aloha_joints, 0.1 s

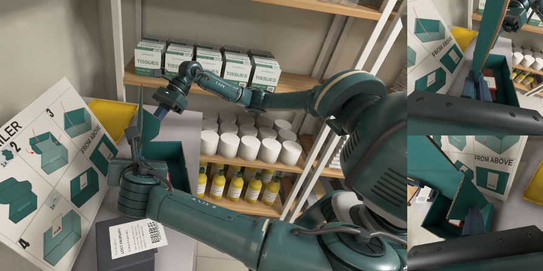R joints 37 51 -14 91 -101 73 -12, 575 -330 150, 57 48 -67, 50 -85 -19, 0. L joints 92 0 -106 40 -15 50 -85, 613 -143 174, 4 -88 -46, -99 2 -11, 6. Torso joints 415. Base. Camera 595 320 590, -22 -78 -58, -97 18 13
[1.599, -0.001, -1.858, 0.691, -0.259, 0.872, -1.492, 0.06, 0.651, 0.894, -0.250, 1.596, -1.761, 1.279, -0.213, 0.00, 0.415, 0.000, 0.000, 0.000]

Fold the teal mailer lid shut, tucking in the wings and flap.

[1.615, 0.075, -1.858, 0.885, -0.296, 0.709, -1.545, 0.00, 0.586, 0.912, -0.225, 1.663, -1.785, 1.248, -0.157, 0.00, 0.415, 0.000, 0.000, 0.000]
